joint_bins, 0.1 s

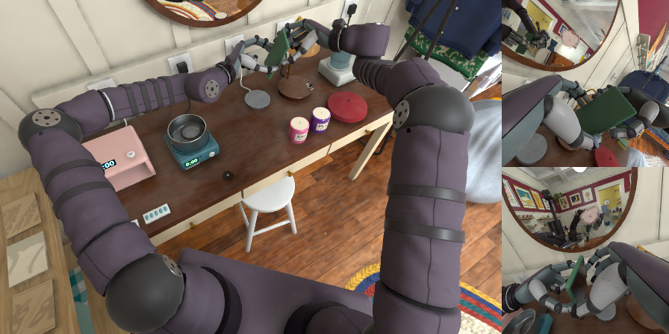R joints -16 58 -18 65 -98 -57 123, 760 107 316, -25 80 -55, 87 43 23, 46, tips 15 -1 140, 15 84 140, 6 35 80, -9 32 71, -22 32 62. L joints 55 60 61 94 125 16 -132, 756 134 291, 48 -84 -26, -87 -42 -25, 64, tips 14 -2 140, 24 -80 141, 6 -81 140, -9 -37 57, -23 -36 52. Torso joints 528. Camera 43 19 779, 53 13 -84, 24 -97 0

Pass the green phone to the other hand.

128 128 128 128 128 128 128 90 128 129 128 128 127 128 128 128 128 128 128 128 128 128 128 128 128 128 128 128 128 128 110 128 128 128 128 128 128 128 128 128 128 128 128 128 128 128 128
